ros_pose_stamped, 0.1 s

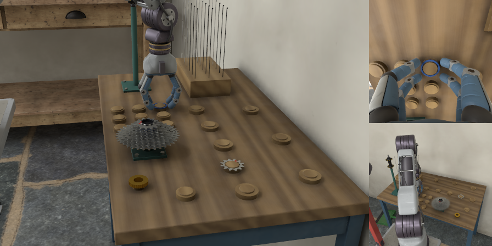R 799 252 23, 0 0 -100, 100 -3 0, 39, tips 19 -28 147, 18 28 147, -18 28 147, -18 -28 147. Base. Camera 599 -937 519, 20 88 -42, 98 -22 1
pose: {position: {x: 0.7994, y: 0.2521, z: 0.0232}, orientation: {x: 0.719, y: 0.695, z: -0.002, w: 0.001}}
gripper: {position: 0.0393}
thumb: {thumb_x: 0.0188, thumb_y: -0.0278, thumb_z: 0.1470}
index: {index_x: 0.0184, index_y: 0.0275, index_z: 0.1467}
middle: {middle_x: -0.0184, middle_y: 0.0277, middle_z: 0.1467}
ring: {ring_x: -0.0184, ring_y: -0.0278, ring_z: 0.1469}
base: {forward: 0.0000, left: 0.0000, turn_left: 0.000}

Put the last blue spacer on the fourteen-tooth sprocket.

gripper: {position: 0.0340}
thumb: {thumb_x: 0.0188, thumb_y: -0.0238, thumb_z: 0.1470}
index: {index_x: 0.0184, index_y: 0.0235, index_z: 0.1467}
middle: {middle_x: -0.0184, middle_y: 0.0237, middle_z: 0.1467}
ring: {ring_x: -0.0184, ring_y: -0.0238, ring_z: 0.1469}
base: {forward: 0.0000, left: -0.0001, turn_left: 0.000}
